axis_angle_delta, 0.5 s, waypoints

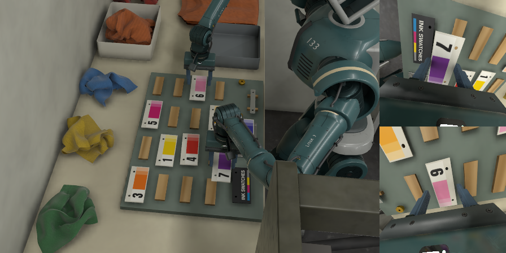R 438 -205 65, -1 0 -100, 100 -4 -1, 66. L 356 217 102, 1 0 -100, 100 -7 1, 57. Base. Camera 439 1241 1334, 1 -69 -72, -100 -4 2

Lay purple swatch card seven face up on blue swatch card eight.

right position: 0.0 0.0 0.0
left position: -7.5 -15.8 0.8; rotation: 0.72 -0.01 0.69 0.2; gripper: 5.2
base: 0.0 0.0 0.0
